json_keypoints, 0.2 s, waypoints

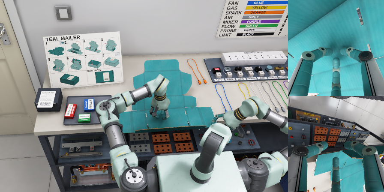R 405 -240 855, 13 47 -88, 20 85 48, 44, tips 0 -30 147, 26 15 147, -26 15 147. L 522 28 846, 0 -12 -99, -4 99 -12, 20, tips 0 20 146, 15 -8 145, -15 -8 145. Base. Camera -382 265 1977, 68 -10 -73, -10 -99 4
{"right": {"points": [389.5, -296.1, 960.5, 398.4, -267.5, 840.0, 411.3, -212.9, 870.9], "thumb": [0.0, -30.0, 146.8], "index": [25.9, 14.9, 146.9], "middle": [-26.3, 14.8, 147.1]}, "left": {"points": [522.7, 42.2, 965.3, 521.8, 47.8, 843.8, 523.2, 8.2, 848.5], "thumb": [0.0, 19.7, 146.0], "index": [14.9, -8.4, 144.9], "middle": [-15.1, -8.1, 145.0]}, "base": [0.0, 0.0, 0.000]}

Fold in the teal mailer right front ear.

{"right": {"points": [390.2, -294.5, 961.7, 400.0, -265.6, 841.3, 412.7, -211.1, 872.6], "thumb": [0.0, -30.2, 146.9], "index": [25.9, 14.8, 146.9], "middle": [-26.8, 14.8, 147.0]}, "left": {"points": [522.5, 41.7, 964.4, 521.5, 51.0, 842.3, 523.2, 2.5, 848.4], "thumb": [0.0, 22.9, 147.0], "index": [19.6, -11.5, 146.8], "middle": [-19.7, -11.1, 146.9]}, "base": [-0.1, 0.0, 0.000]}
